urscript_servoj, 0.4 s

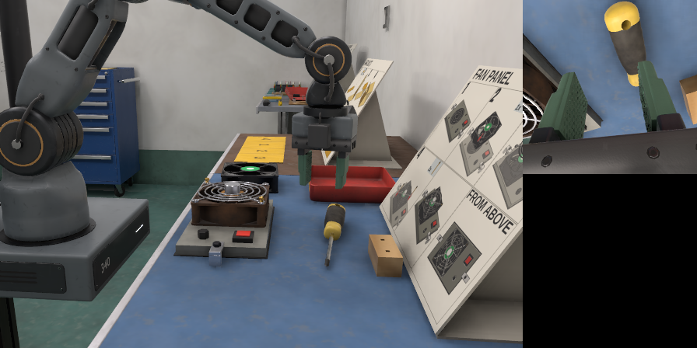R joints 0 26 94 0 60 -74, 540 1 86, 0 -1 -100, 97 -26 0, 48. Torso joints 398. Base. Camera 503 -768 288, -8 97 -25, 100 9 1
servoj([-0.0036, 0.4497, 1.6368, -0.0070, 1.0530, -1.2997])
rq_move(126)
set_torso([0.398])
set_base([0.000, 0.000, 0.0000])

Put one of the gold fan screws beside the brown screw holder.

servoj([0.0332, 0.3447, 1.7401, -0.0030, 1.0603, -1.0749])
rq_move(202)
set_base([0.000, 0.000, 0.0001])
